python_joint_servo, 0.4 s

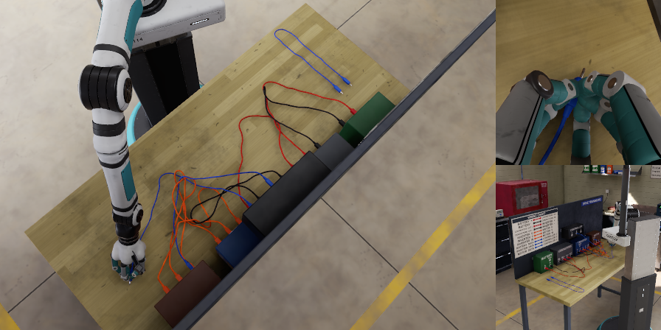R joints 26 83 70 11 -15 101, 724 -334 24, 58 -33 -75, -68 -70 -21, 3, tips 0 -9 144, 9 -3 143, 4 6 143, -4 12 145, -11 -8 145. Torso joints 932. Base. Camera 894 -44 1351, -27 15 -95, 37 93 4
arm.servo_j([0.450, 1.447, 1.219, 0.198, -0.258, 1.756])
arm.gripper.move(0.003)
arm.move_thumb(0.000, -0.009, 0.144)
arm.move_index(0.009, -0.003, 0.143)
arm.move_middle(0.004, 0.006, 0.143)
arm.move_ring(-0.004, 0.012, 0.145)
arm.move_little(-0.011, -0.008, 0.145)
torso.move(0.932)
base.move(0.000, 0.000, 0.000)

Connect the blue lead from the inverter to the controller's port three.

arm.gripper.move(0.012)
arm.move_thumb(0.000, 0.008, 0.131)
arm.move_index(-0.015, 0.005, 0.124)
arm.move_middle(-0.010, -0.014, 0.124)
arm.move_ring(0.010, -0.014, 0.123)
arm.move_little(0.016, 0.006, 0.123)
